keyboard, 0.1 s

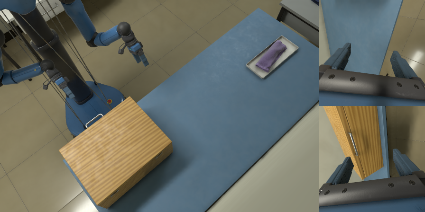R -618 1389 746, 53 57 -63, -37 82 43, 94. L -194 1329 931, 36 82 -44, -52 57 64, 94. Base. Camera 2425, -6 90 43, 100 7 0

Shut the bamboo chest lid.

esc
